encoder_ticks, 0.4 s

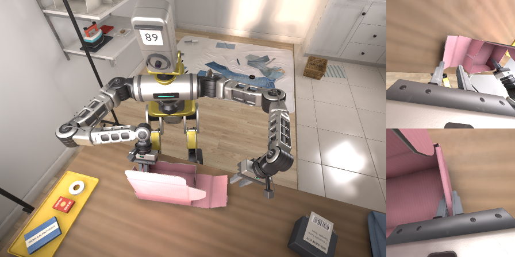R joints 85 35 -90 128 -122 98 102, 402 -108 37, 46 -10 -88, -18 -98 2, 9. L joints 110 51 -107 71 -50 89 9, 501 272 139, -9 -46 -89, -16 -87 47, 30. Torso joints 246. Base. Camera 834 91 850, -65 3 -76, 5 100 0
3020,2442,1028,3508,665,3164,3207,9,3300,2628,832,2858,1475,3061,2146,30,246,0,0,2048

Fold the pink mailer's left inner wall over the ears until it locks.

3015,2431,1014,3498,658,3172,3211,0,3271,2630,835,2869,1450,3040,2069,55,245,0,0,2048
